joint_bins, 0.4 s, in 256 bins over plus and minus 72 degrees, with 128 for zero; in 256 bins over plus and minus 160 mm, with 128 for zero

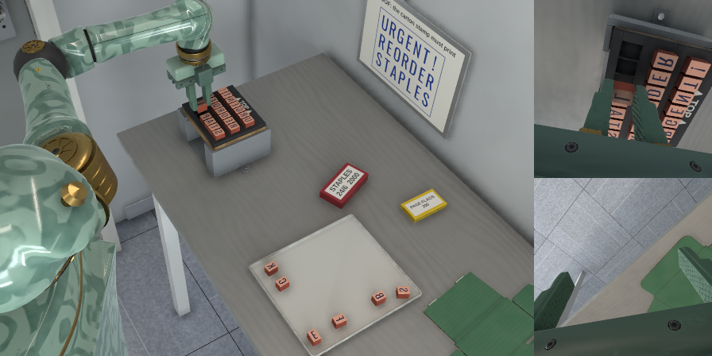R joints 122 49 -100 107 -111 113 -159, 467 -227 262, 0 0 -100, 0 100 0, 110. L joints 112 120 -100 95 120 -111 -46, 205 671 131, 1 0 -100, 85 53 1, 21. Torso joints 290. Base. Camera 365 -373 1066, -1 66 -75, 100 2 0

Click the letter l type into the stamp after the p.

128 128 128 128 128 128 128 255 129 128 122 127 124 134 125 0 128 128 128 128
